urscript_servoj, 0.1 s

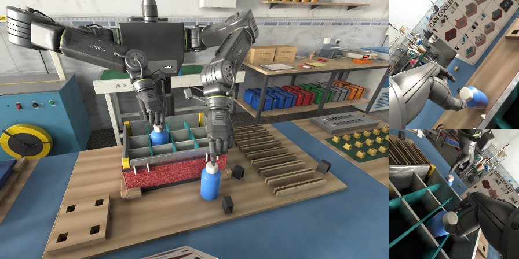R joints 107 33 -113 118 58 -60 83, 496 -45 168, -2 2 -100, 97 26 -1, 15, tips 12 20 104, 12 58 105, 5 37 53, -9 35 47, -18 35 43. L joints 106 18 -124 71 89 -39 44, 673 73 167, -1 0 -100, -96 27 1, 31, tips 13 -9 105, 13 -69 106, 5 -37 62, -8 -34 55, -18 -33 50. Torso joints 730. Base. Camera 1034 -86 482, -82 25 -52, 28 96 1
servoj([1.8650, 0.5756, -1.9798, 2.0647, 1.0071, -1.0463, 1.4563]) # right
rq_move(208) # right
set_thumb([0.012, 0.020, 0.104]) # right
set_index([0.012, 0.058, 0.105]) # right
set_middle([0.005, 0.037, 0.053]) # right
set_ring([-0.009, 0.035, 0.047]) # right
set_little([-0.018, 0.035, 0.043]) # right
servoj([1.8533, 0.3147, -2.1637, 1.2401, 1.5493, -0.6823, 0.7764]) # left
rq_move(155) # left
set_thumb([0.013, -0.009, 0.105]) # left
set_index([0.013, -0.069, 0.106]) # left
set_middle([0.005, -0.037, 0.062]) # left
set_ring([-0.008, -0.034, 0.055]) # left
set_little([-0.018, -0.033, 0.050]) # left
set_torso([0.730])
set_base([0.000, 0.000, 0.0000])

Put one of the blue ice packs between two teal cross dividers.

servoj([1.8234, 0.5712, -1.9974, 2.0624, 0.9442, -1.0365, 1.4868]) # right
rq_move(254) # right
set_thumb([0.014, 0.042, 0.098]) # right
set_index([0.016, 0.037, 0.098]) # right
set_ring([-0.009, 0.036, 0.047]) # right
set_little([-0.018, 0.034, 0.044]) # right
servoj([1.8542, 0.3155, -2.1637, 1.2415, 1.5492, -0.6826, 0.7771]) # left
set_ring([-0.008, -0.034, 0.056]) # left
set_base([0.000, 0.000, -0.0001])
